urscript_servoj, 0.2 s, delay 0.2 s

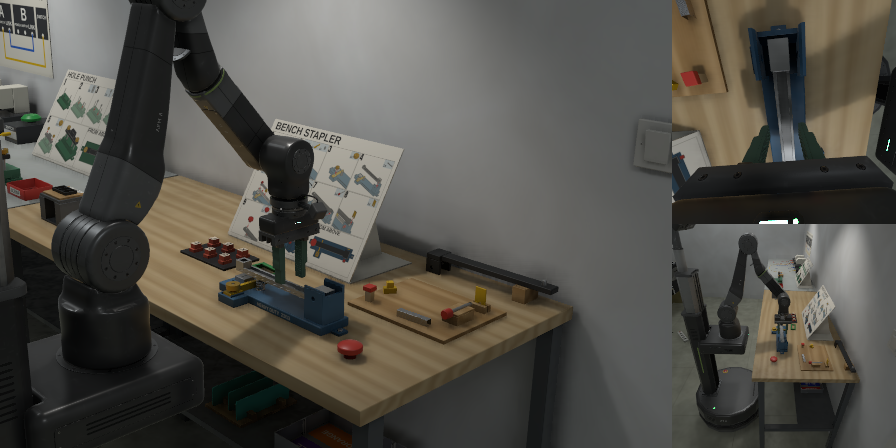R joints -3 27 111 -2 41 -86, 420 -53 75, 1 -2 -100, -100 0 -1, 40. Torso joints 413. Base. Camera -596 -1212 668, 67 68 -30, 72 -70 2
servoj([-0.0453, 0.4707, 1.9409, -0.0269, 0.7190, -1.5095])
rq_move(163)
set_torso([0.413])
set_base([0.000, 0.000, 0.0000])

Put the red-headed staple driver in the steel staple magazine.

servoj([-0.1941, 0.5272, 1.8624, -0.3488, 0.8182, -1.1668])
